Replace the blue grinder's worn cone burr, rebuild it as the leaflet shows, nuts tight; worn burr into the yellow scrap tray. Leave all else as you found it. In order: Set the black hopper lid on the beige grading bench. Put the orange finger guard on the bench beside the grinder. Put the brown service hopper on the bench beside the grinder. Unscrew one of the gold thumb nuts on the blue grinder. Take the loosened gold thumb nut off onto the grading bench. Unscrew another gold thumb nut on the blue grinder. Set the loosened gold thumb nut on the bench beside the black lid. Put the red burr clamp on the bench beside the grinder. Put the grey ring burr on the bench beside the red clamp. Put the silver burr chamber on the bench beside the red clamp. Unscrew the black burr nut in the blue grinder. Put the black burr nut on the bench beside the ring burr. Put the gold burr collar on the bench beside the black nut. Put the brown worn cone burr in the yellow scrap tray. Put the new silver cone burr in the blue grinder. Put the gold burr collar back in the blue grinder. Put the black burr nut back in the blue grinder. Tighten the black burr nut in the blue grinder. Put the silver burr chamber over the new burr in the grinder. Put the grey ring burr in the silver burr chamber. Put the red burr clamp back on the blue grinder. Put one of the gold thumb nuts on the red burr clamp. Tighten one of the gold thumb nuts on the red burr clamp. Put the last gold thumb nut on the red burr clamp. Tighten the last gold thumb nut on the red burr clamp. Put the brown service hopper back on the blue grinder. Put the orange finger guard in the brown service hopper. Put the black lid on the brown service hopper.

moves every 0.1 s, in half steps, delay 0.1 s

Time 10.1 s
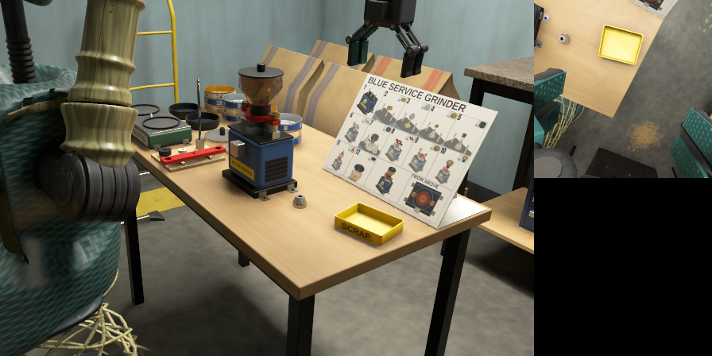C524 R556548504501600500569500427112e437477516

hold
Re499494485
Re500486461
Re499480446
R498498499e500484455
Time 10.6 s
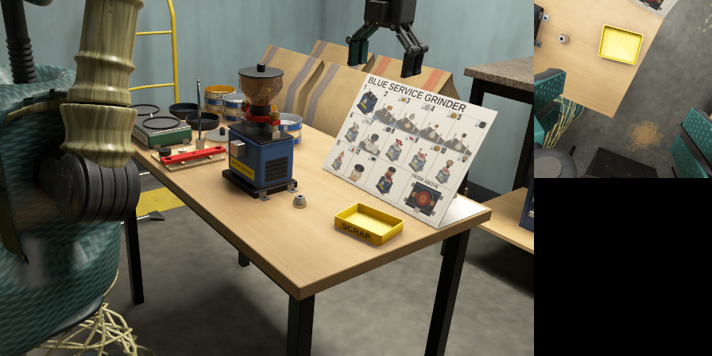C524 R556548504501600500568500427112e437475512

Re498492476
hold
hold
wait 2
B493500500
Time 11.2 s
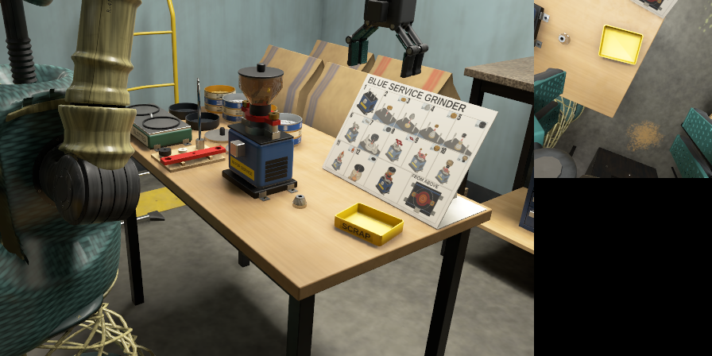C524 R556548504501600500568500427112e437473506

B479500500
B464500500
B453500500
B447500500
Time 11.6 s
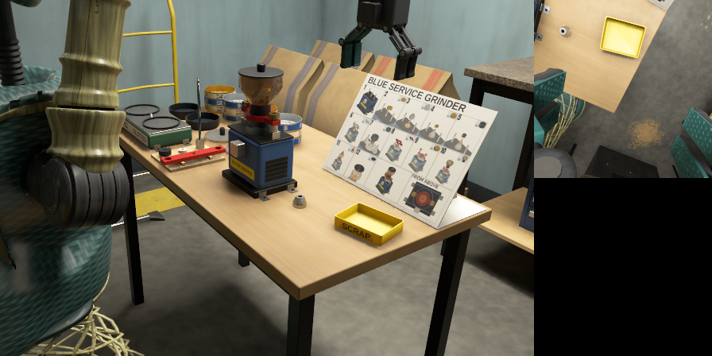C524 R550548498500600500568500427112e430473500

B446500500
B451500500
B460500500
B473500500
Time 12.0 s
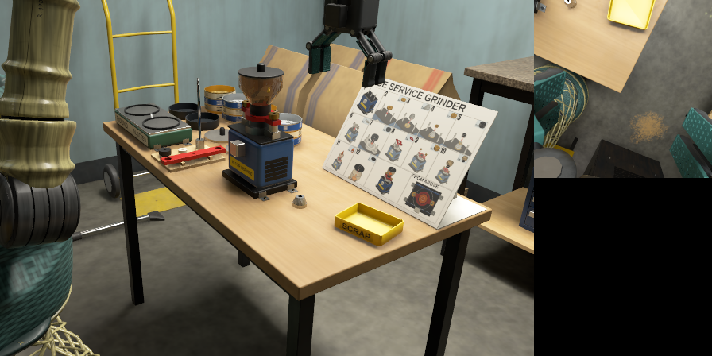C524 R534548482501600501568500427112e414473485

hold
hold
hold
R498494499
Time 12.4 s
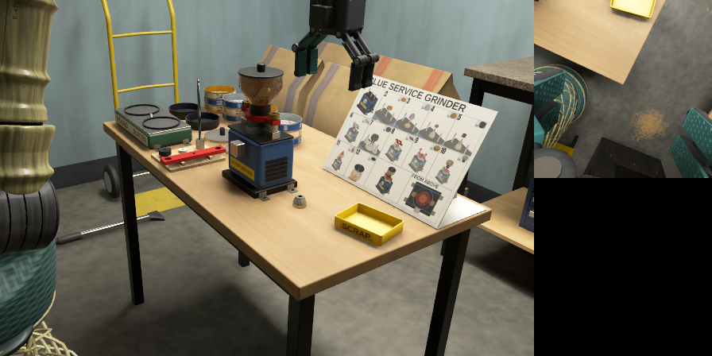C524 R529548478501600500568500427112e409473480

R497482497e498484499
R500472500e500468500
R499460502e500458500
R497448501e499458497
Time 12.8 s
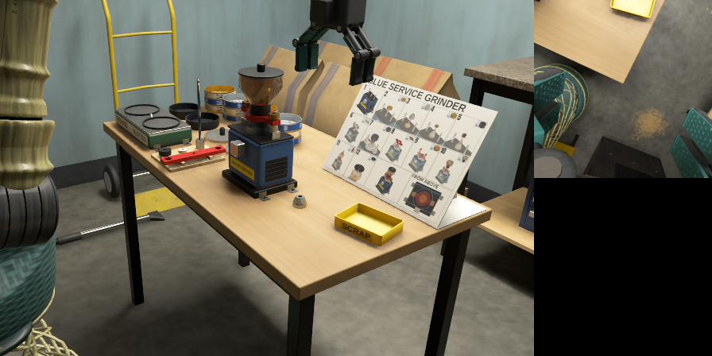C524 R529544478501600500568500427112e409470480

R500448500e499458497
R500452500e498458499
R500458500e500458500
R500458500e500458500
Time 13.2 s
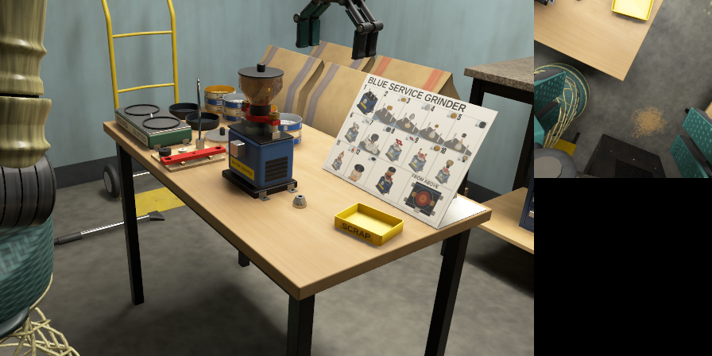C524 R529534478501600500568500427112e409461480

R500458500e500458500
R499460502e500458500
R497458501e498458499
R498458499e498460499
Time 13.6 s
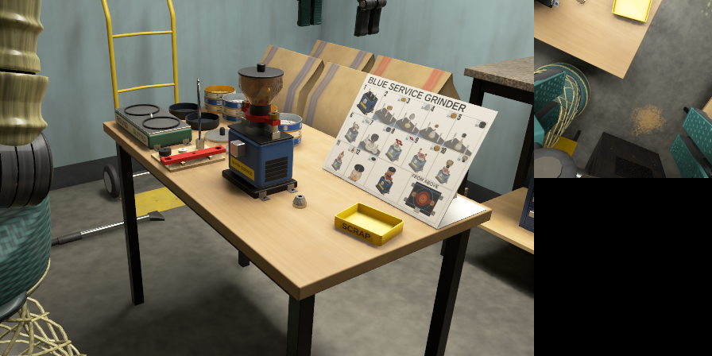C524 R529525478501600500568500427112e409451480

R500460500e499460502
R500468500e501460503
R499480502e501466503
hold
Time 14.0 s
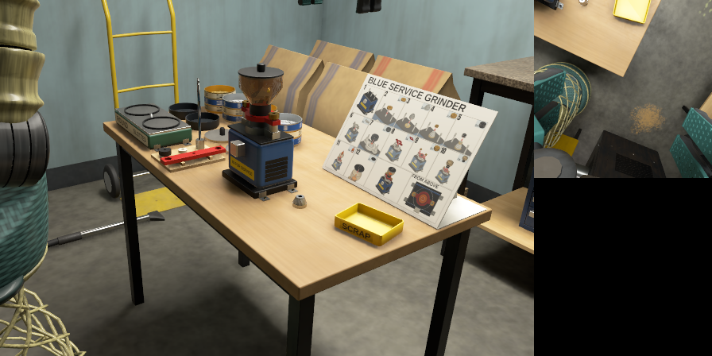C524 R529516478501600500568500427112e409443480

R500498500
hold
hold
hold
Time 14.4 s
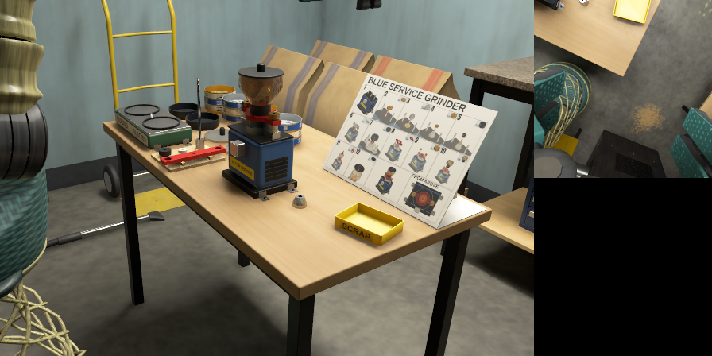C524 R529516478500600500568500427112e409441480

hold
R500502504
R501510513497500501500e504500500
R501518526497502503500e511502498
R501528537496502505500e518502498
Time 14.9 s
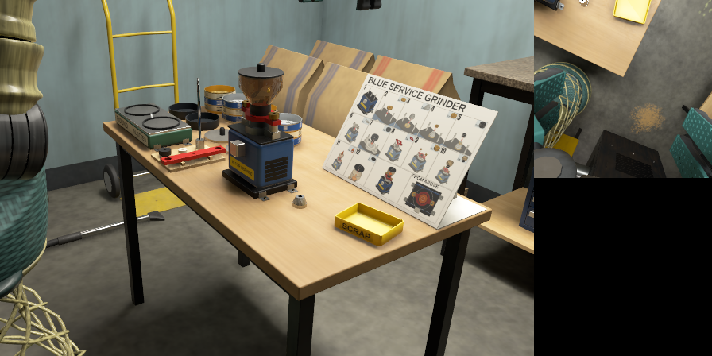C524 R529516479500600500568500427112e410441480

R501536548494502504500e522502498
R501542560492502505500e529502498
R499548570492504505500e534504496
R496554580492504505500e536504494
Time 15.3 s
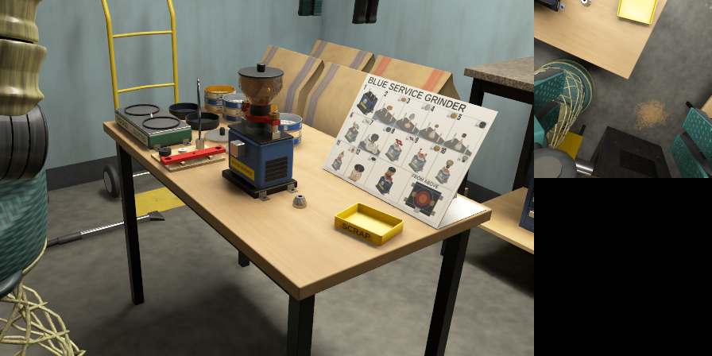C524 R530524489496600495567499426112e415441480

R491556586492502504500e539506493
R485556592492502504500e541506492
R477556600493504502500e544508491
R473552605496504500500e545508489
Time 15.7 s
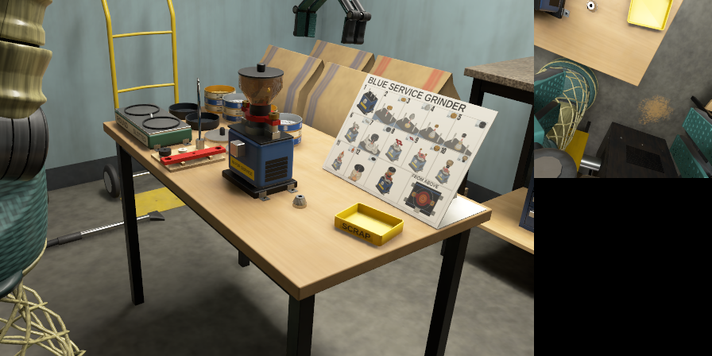C524 R528536508493599488565496424112e423443480

R466548609496502499500e545508489
R459542609500502496500e545508487
R453536608502502494500e544508485
R449528607504504495500e546510485
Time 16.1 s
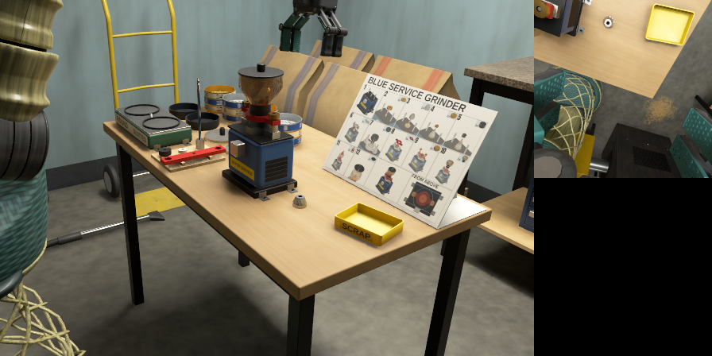C524 R521547531493599484563492423112e432445478

R446520604508504496500e544512485
R444512597510504495500e541512483
R443504590510504495500e538510484
R446496582512504496500e537510486
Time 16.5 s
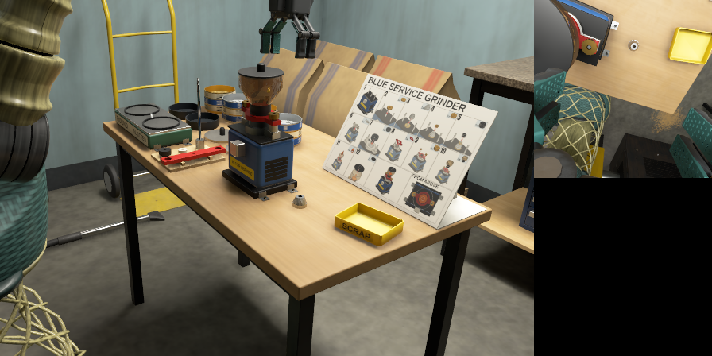C524 R510552554497599487561492421112e441447476

R449492573511504498500e533510485
R453490562511504498500e531510486
R459490551511504500500e526508488
R467488541509502499500e521506491
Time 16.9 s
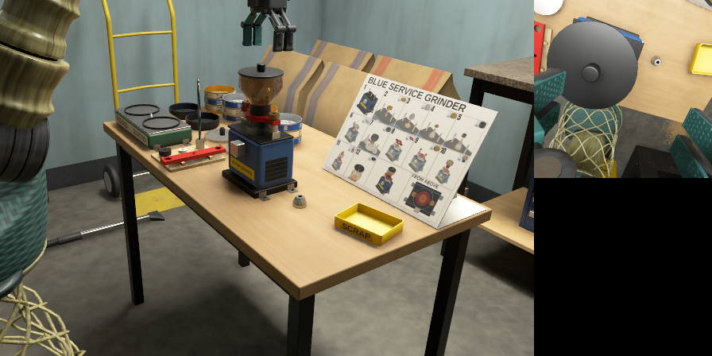C524 R499551570500600494558496419112e448449474

R476490529507502498500e516504491
R485492518504502500500e511502493
R490496509
R497500503502500501500
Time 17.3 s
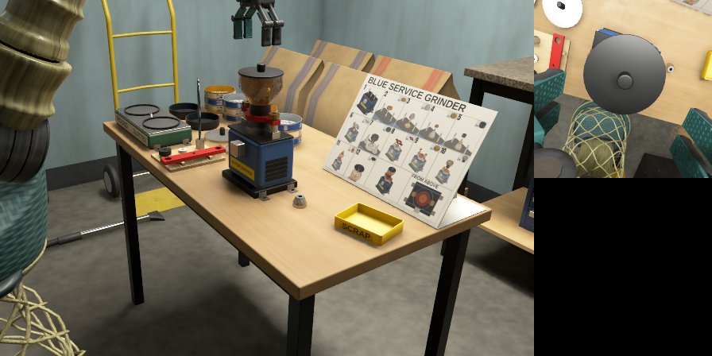C524 R494549577501600499557499418112e451450473

hold
hold
R501498498500500500460
R500496500499500502460
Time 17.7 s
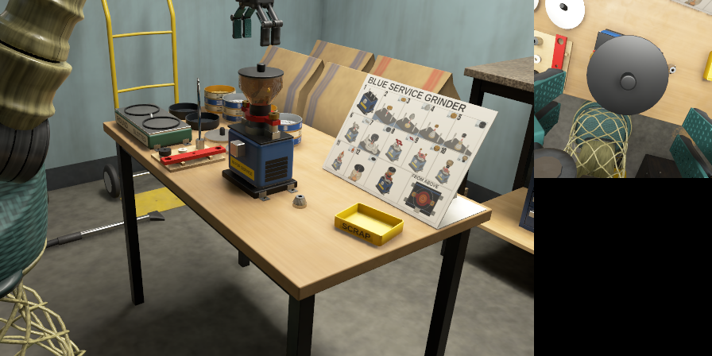C524 R493549578500600500557500418112e451450473

R498496499501500503460
R500500500502500501460
R500500500500500500472
hold
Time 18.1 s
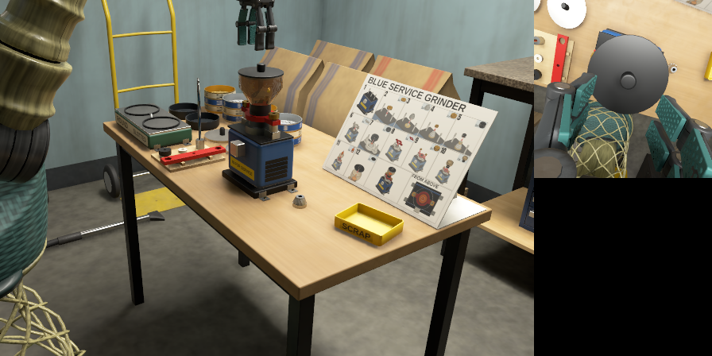C524 R493549577499600501557501418057e451450472

hold
hold
hold
R503512503
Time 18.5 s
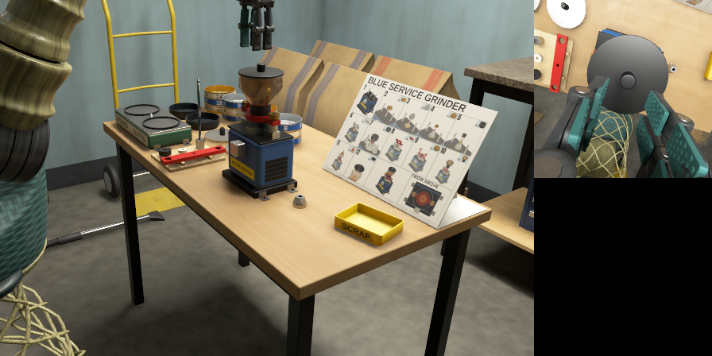C524 R493549577499600500557501418042e451450472

R511524506
R515536510
R517542511
R512538507
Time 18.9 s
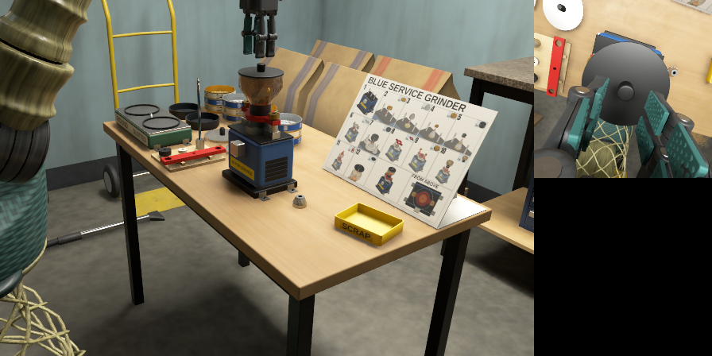C524 R496554579499600500557500417042e453452475

R506530502
R502524501
R500520500
R498512499
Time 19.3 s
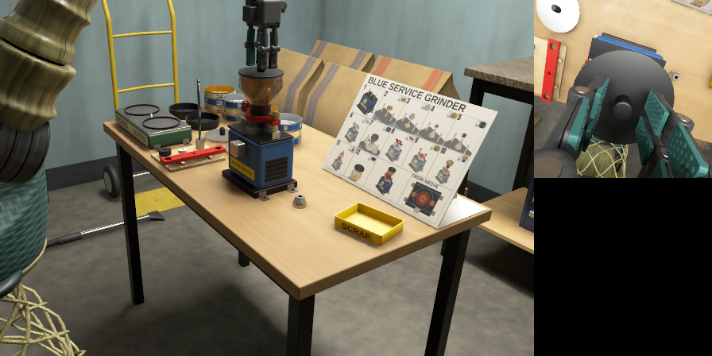C524 R497561580499600500556500417042e456454478

R498504499
hold
R500500500501500498471
R499500502
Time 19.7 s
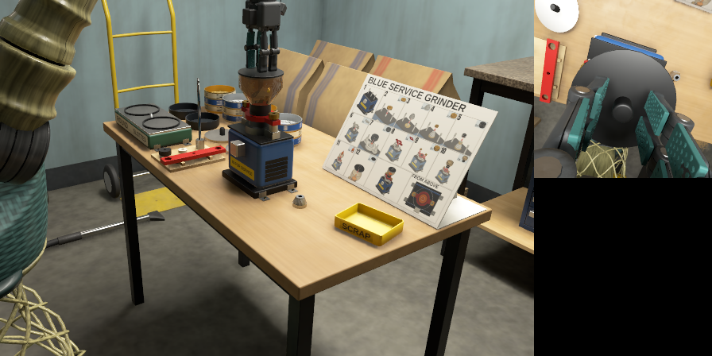C524 R497562579499600500556500417042e456454478

R497500501500500500500
hold
hold
hold
R500486500
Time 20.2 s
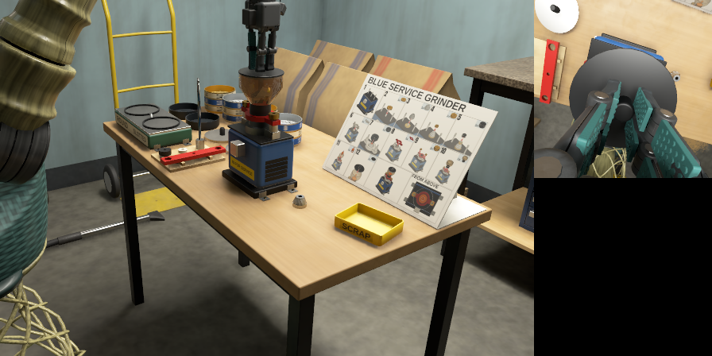C524 R497562580500600500556500417018e455454478

R503472499
R508452496e501496481
R520438493
R555438480
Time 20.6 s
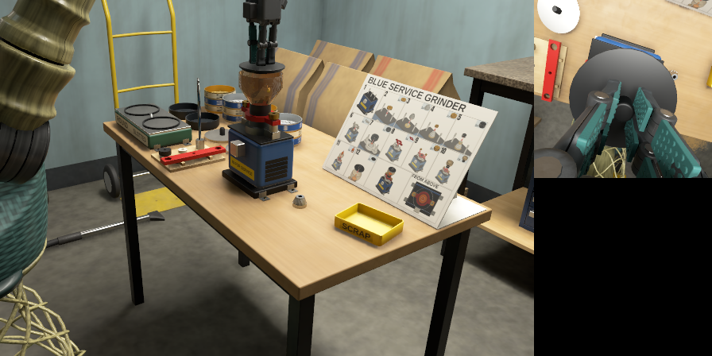C524 R498557579500600500557500418018e455453476

R588454469
R608496464
R613538461e563534487
R601572465e567542493
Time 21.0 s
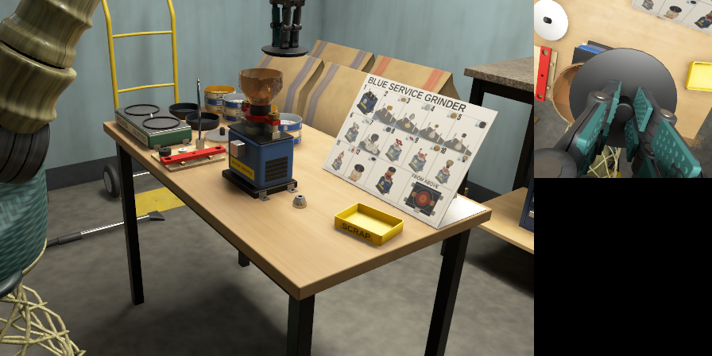C524 R515548573499600500557501418018e461456471

R588590469
R572606474
R559616479
R549624482
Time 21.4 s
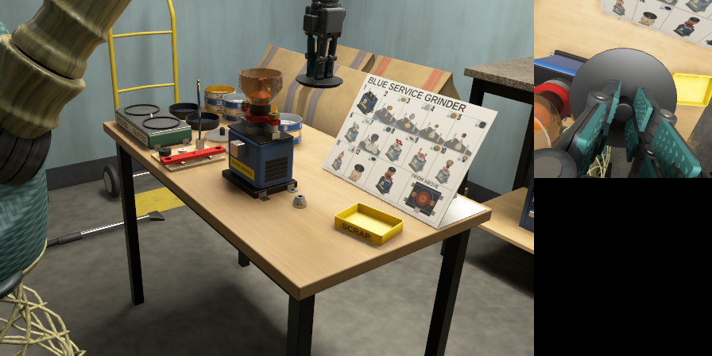C524 R534566566499600500556501417018e475465471

R539628487e552554520
R530630490
R522634491
R515632495
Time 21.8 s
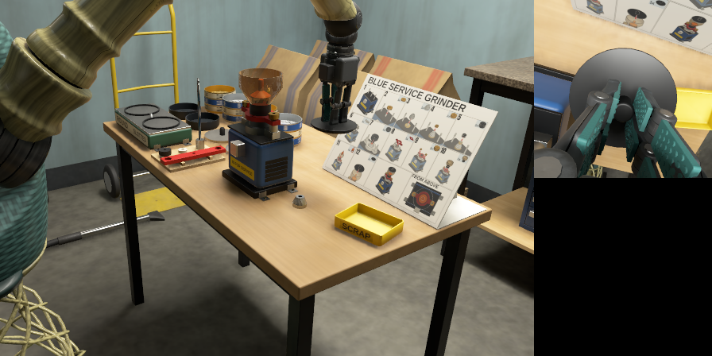C524 R544594562499600500556500417018e486477476

R510632497e539562532
R504620500
R501606498
R498576499
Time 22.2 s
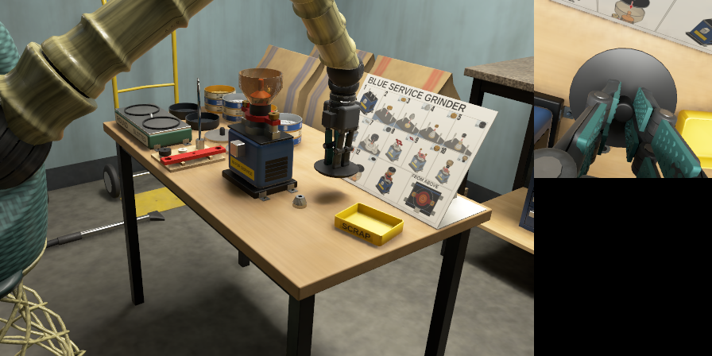C524 R547622561499600500556500417018e494490483

R497550503
R497530501
R498524499
R498512499
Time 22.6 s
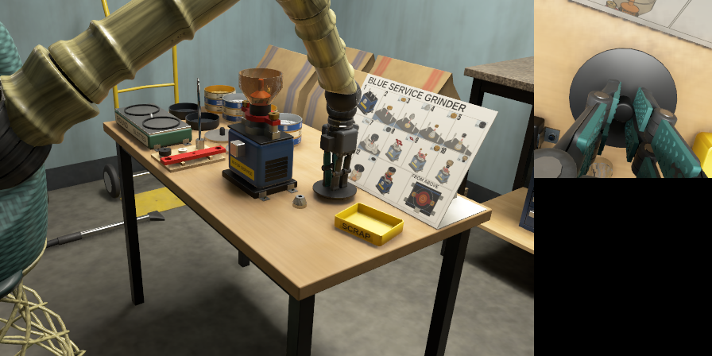C524 R547635561500600500556500417018e497496487

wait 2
R500500500
hold
R500502500
hold
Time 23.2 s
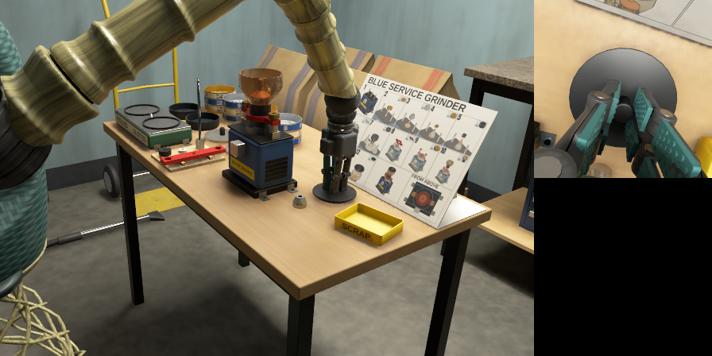C524 R547637561500600500557500418018e498497488

hold
R499502502500500500524
hold
hold
R498500499
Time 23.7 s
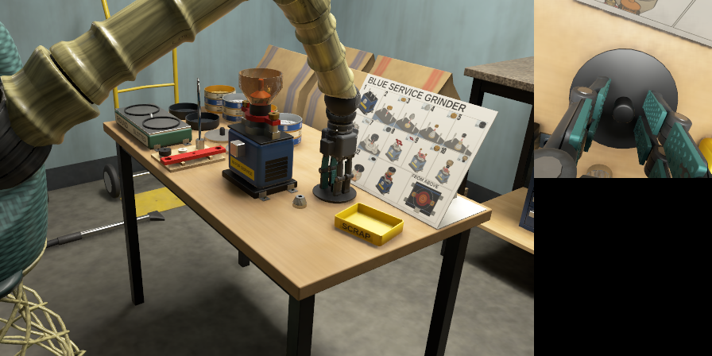C524 R547637561500600500557500417042e498498488

R498490499
R500472500
R500444500
R497412501e484456468
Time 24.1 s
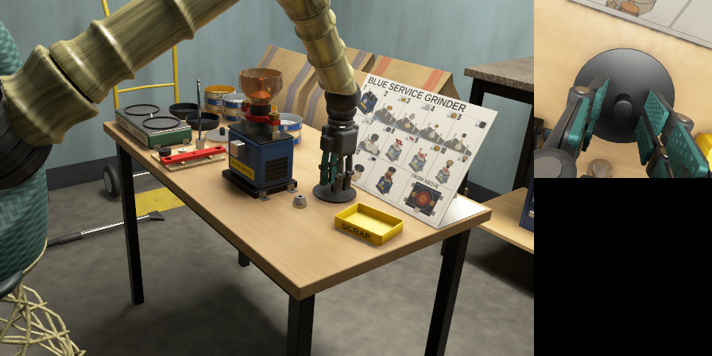C524 R547633561500600500557500418042e497496487

R493388502
R491376501
R488372504
R484372509e463446467
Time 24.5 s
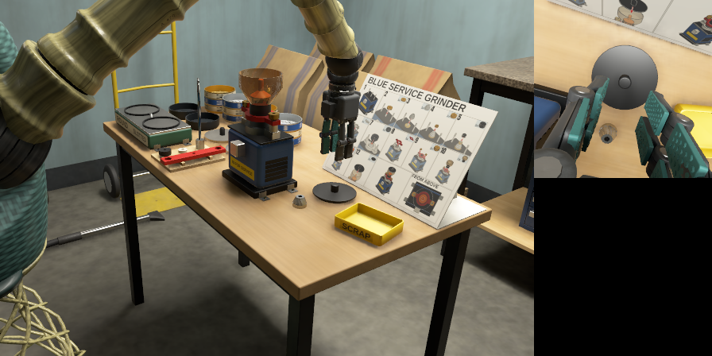C524 R546609561500600501556500417042e491484480

R478374509499500502497
R471374508
R461376513499500502497
R450380520e452452484
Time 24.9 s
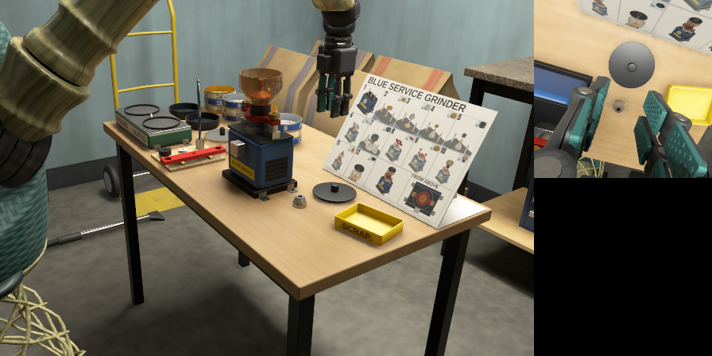C524 R541581563500600501556501417037e483472473

R435392525498500499496e449454489
R420408530
R401434536499500502496
R389464540499500502500
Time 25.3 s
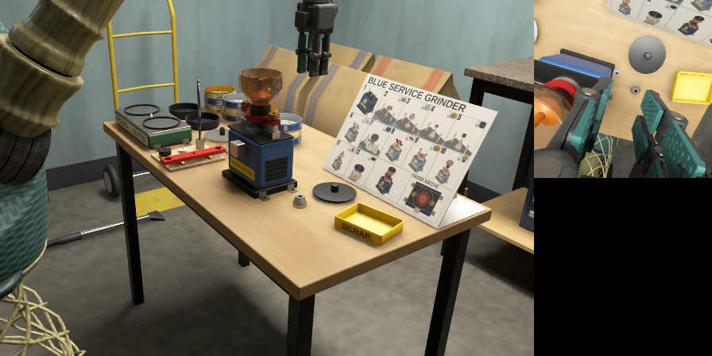C524 R526559569500600501556500417030e471462471

R386494541
R394520537e458482527
R417530529e472490524
R446528518e485496518
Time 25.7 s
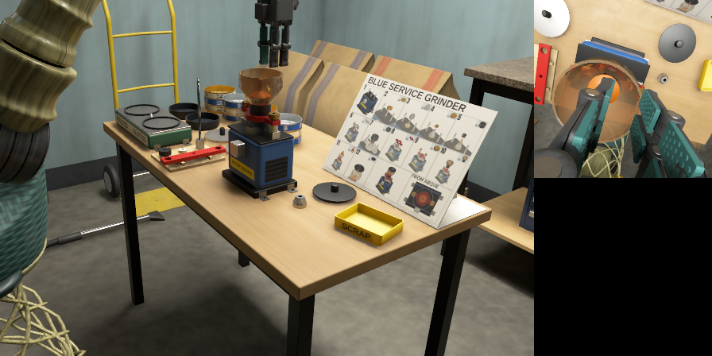C524 R502559577500600500556500417029e459455475

R471516510
R488508504
R497502501
hold
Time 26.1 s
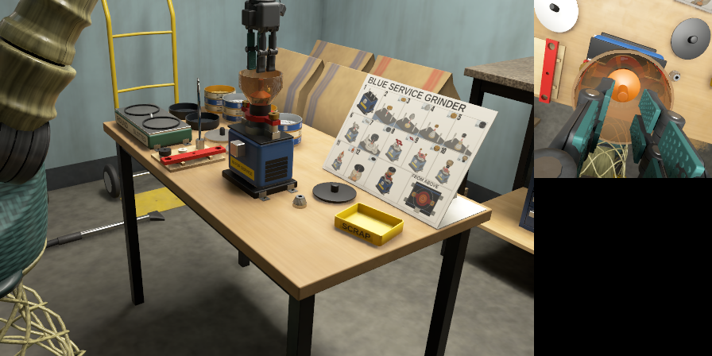C524 R497563579500600500556500417029e456454478

hold
R500514500
R500530500
R500536500
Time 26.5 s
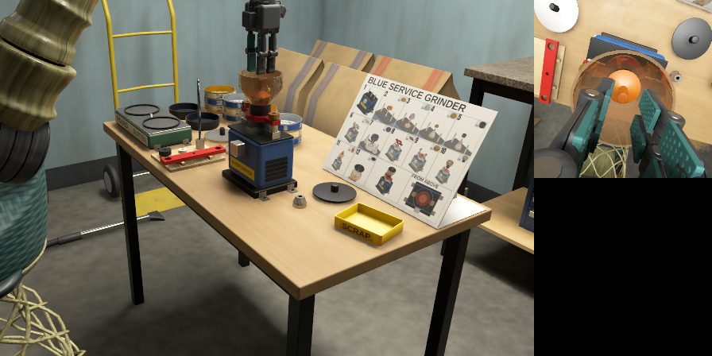C524 R497565579499600500556501417029e457455478

R499534502
R497528501
R498526499
R500516500
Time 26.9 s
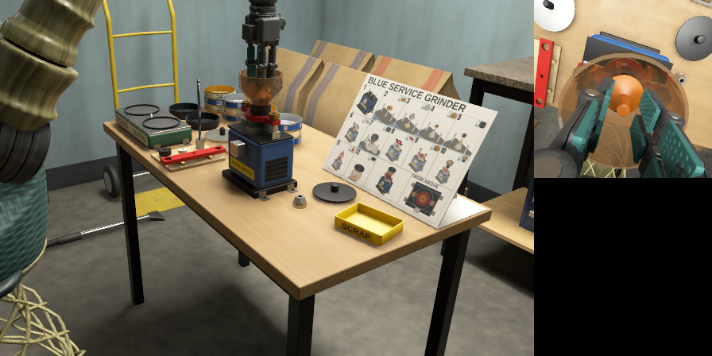C524 R497572579499600500556501417029e458457481

hold
hold
R498498499500500500477
hold
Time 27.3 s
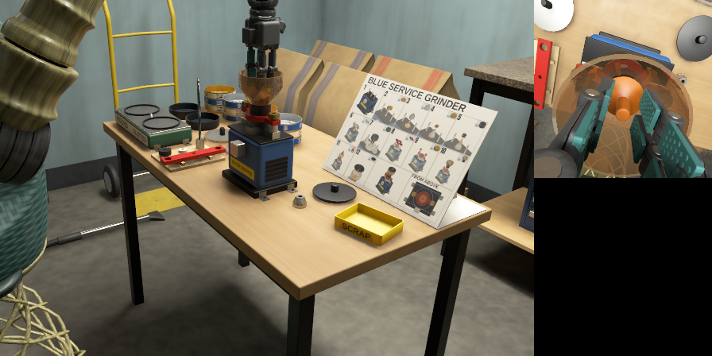C524 R497573579499600500556501417029e458457482

hold
hold
hold
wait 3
R500498500500484500500
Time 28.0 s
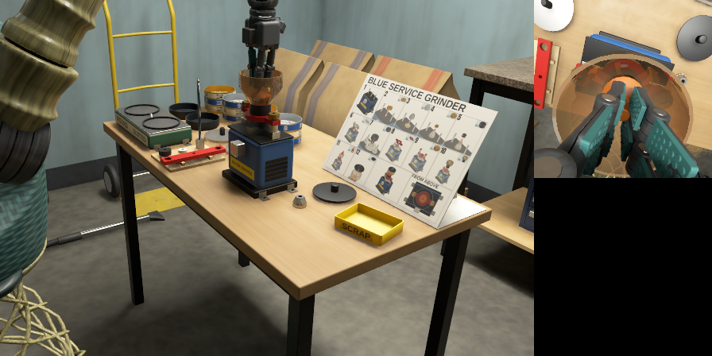C524 R497573579499600500556501417008e458457481

R500494500500464500500
R500490500500438500500e544518469
R500488500500416500500e559526462
R500486500500400500500e567532459
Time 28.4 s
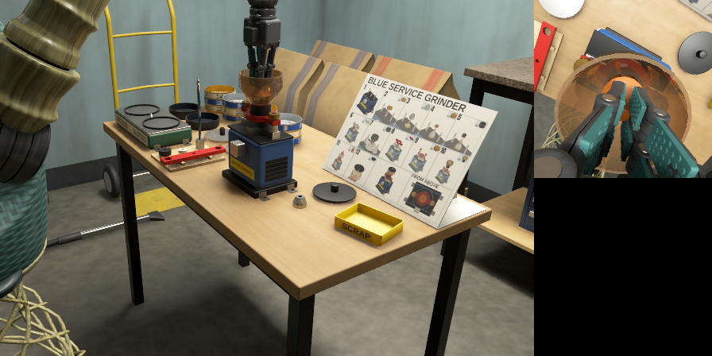C524 R497572579499600500576500435008e463459478

R500486500500394500500
R500484500500398500500
R500486500500410500500
R500490500500432500500
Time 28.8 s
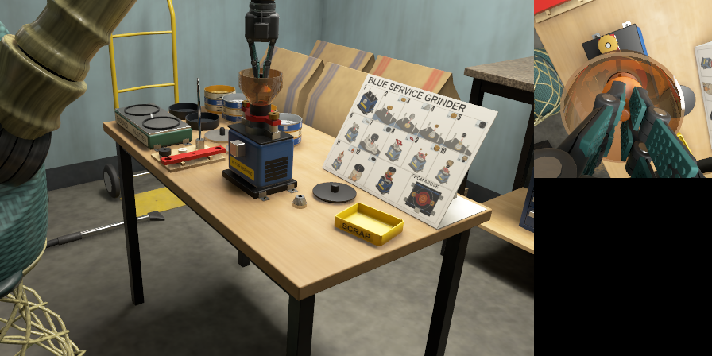C524 R497569579500600500600500506008e477466470

R500496500499456502500e528522487
R497498501499480502500
R497498501500494500500
hold
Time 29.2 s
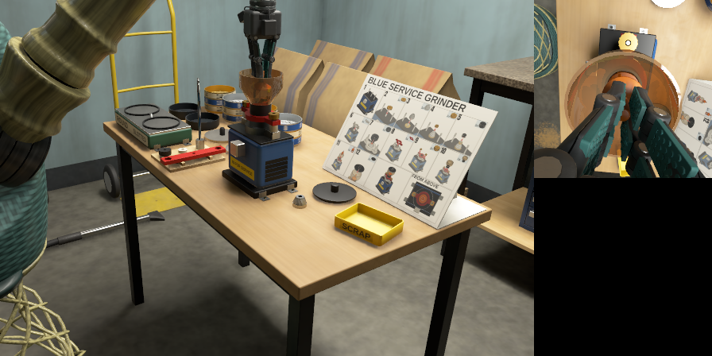C524 R497568579500600499591501541008e483470467

hold
R500482500
R500462500
R500444500
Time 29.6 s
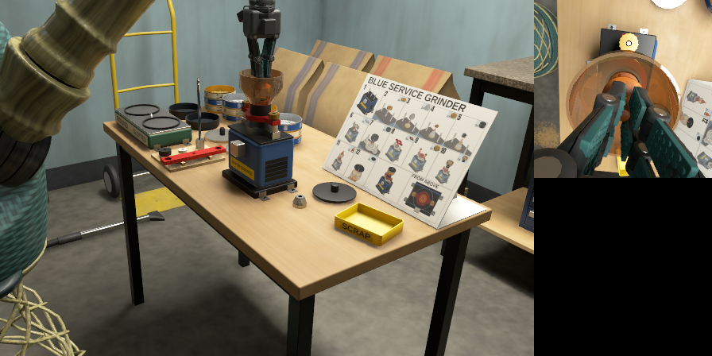C524 R497566579500600499591500542008e482470467

R498434499e490488486
R500432500
R498432499500506500500
R490428492500528500500
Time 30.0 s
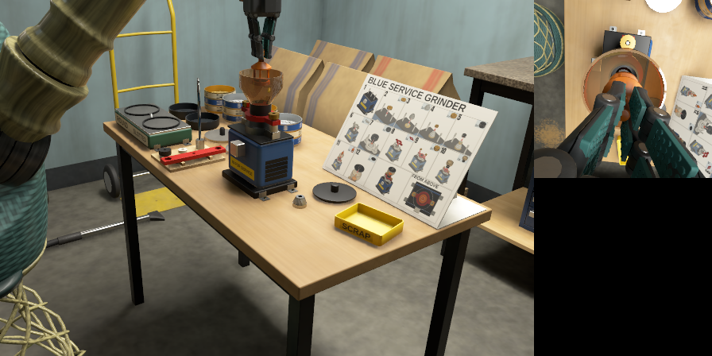C524 R497553579500600500591500541008e480467464

R475426480500554500500
R453436455500576500500e429440461
R434460432498588499500e416434445
R427508426498584499500
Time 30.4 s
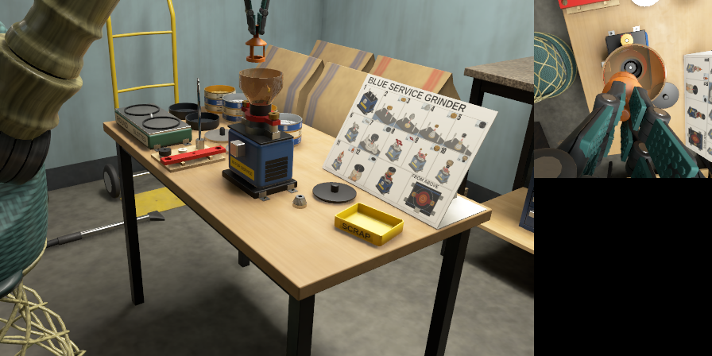C524 R492538574500600500600500506008e468457458

R432558432500572500500
R448596446500558500500
R460614457499548502500
R471622470499538502500e482496532
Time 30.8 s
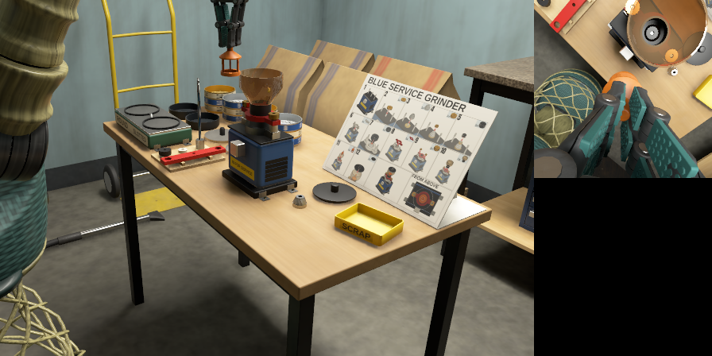C524 R478548560500600501588500453008e452447451

R476626478500532500500e493504547
R483630483500528500500
R486630486500524500500
R491628490500520500500
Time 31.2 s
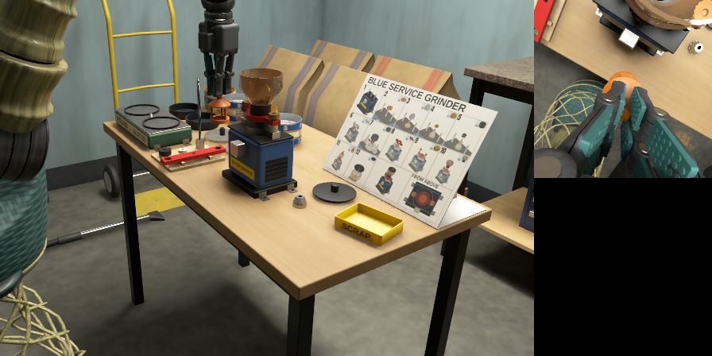C524 R472576554500600500573501431008e450447460

R492628493500520500500e514530588
R495626496500518500500e517536592
R497622497500516500500e516542594
R496596499500512500500e512538577
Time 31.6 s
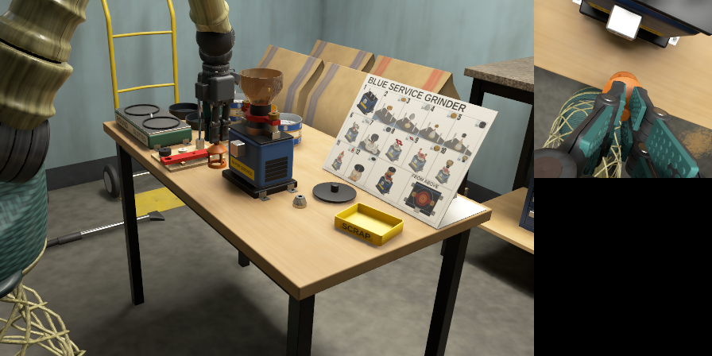C524 R471604553499600500561500421008e452453480

R497572501e511530557
R500544500e507520537
R500528500e505512521
R500518500e503508514
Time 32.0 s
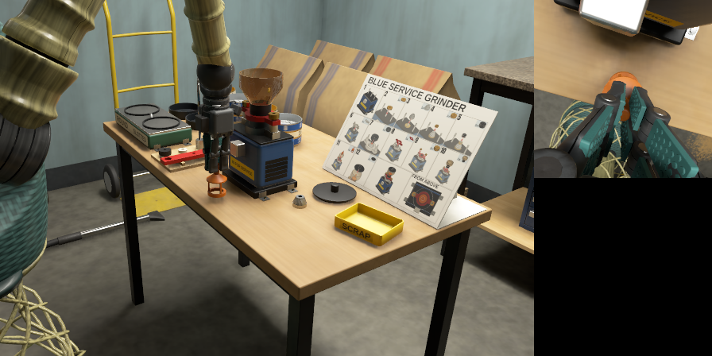C524 R470621553499600500557500418008e455460493

R498516499e502508511
Re501504509
hold
R499504502500500500500
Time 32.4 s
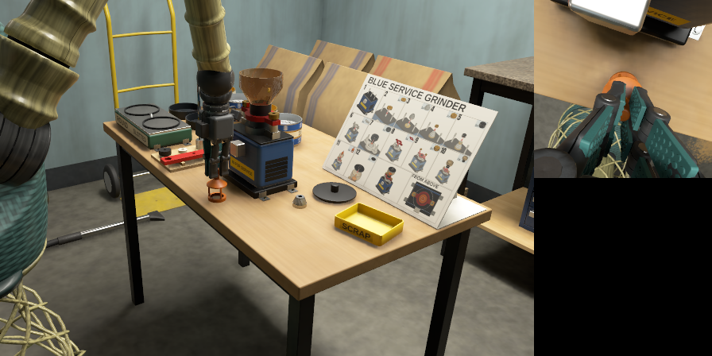C524 R470624552500600500557500418008e455461495

hold
R500500500
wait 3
R500500500500500500520
hold
